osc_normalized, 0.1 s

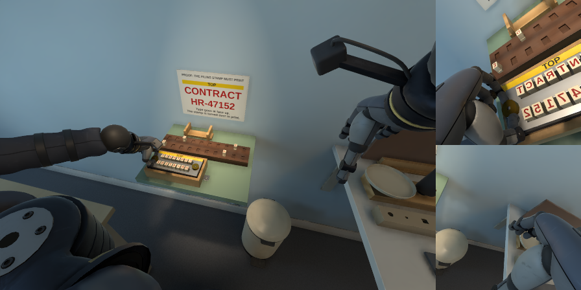R 423 -38 1128, 0 0 -100, 100 0 0, 96, tips 15 -12 123, 21 106 124, 4 106 125, -13 107 122, -28 104 102. L 377 484 851, -1 0 -100, -91 -42 1, 10, tips 22 -29 107, 17 -64 109, 6 -45 63, -10 -41 57, -22 -41 51. Camera 121 43 1352, 62 38 -69, 52 -85 0

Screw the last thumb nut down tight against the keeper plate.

[0.000, 0.000, 0.000, 0.000, 0.000, 0.000, -1.00, 0.000, 0.000, 0.000, 0.000, 0.000, 0.000, 0.000, 0.000, 0.000, 0.000, 0.000, 0.000, 0.000, 0.000, 0.000, -0.001, -0.004, 0.000, -0.011, -0.008, -0.059, 1.00, 0.000, 0.000, 0.000, 0.000, 0.000, 0.000, 0.000, 0.000, 0.000, 0.000, 0.000, 0.000, 0.000, 0.000, 0.000]
